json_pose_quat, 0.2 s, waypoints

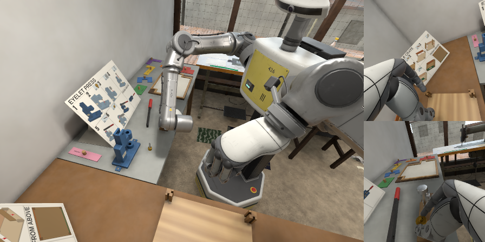R 556 -119 75, 51 -48 -71, -69 -72 -1, 9, tips 15 32 134, 17 66 135, 7 47 69, -11 45 61. L 546 392 388, 0 0 -100, -100 0 0, 22, tips 14 -24 134, 16 -78 135, 7 -47 80, -11 -43 72. Base. Camera 714 541 712, -27 -67 -69, -95 31 7
{"right": {"position": [0.556, -0.119, 0.075], "rotation": [0.140, 0.858, -0.344, 0.356], "gripper": 0.009, "thumb": [0.015, 0.032, 0.134], "index": [0.017, 0.066, 0.135], "middle": [0.007, 0.047, 0.069], "ring": [-0.011, 0.045, 0.061]}, "left": {"position": [0.546, 0.392, 0.388], "rotation": [0.001, 0.707, -0.707, 0.000], "gripper": 0.022, "thumb": [0.014, -0.024, 0.134], "index": [0.016, -0.078, 0.135], "middle": [0.007, -0.047, 0.080], "ring": [-0.011, -0.043, 0.072]}, "base": [0.000, 0.000, 0.000]}

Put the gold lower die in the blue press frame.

{"right": {"position": [0.594, -0.093, 0.086], "rotation": [0.092, 0.896, -0.223, 0.373], "gripper": 0.000, "thumb": [0.017, 0.049, 0.129], "index": [0.019, 0.050, 0.129], "middle": [0.007, 0.048, 0.068], "ring": [-0.011, 0.046, 0.060]}, "left": {"position": [0.547, 0.392, 0.388], "thumb": [0.014, -0.024, 0.135], "index": [0.016, -0.077, 0.135]}}
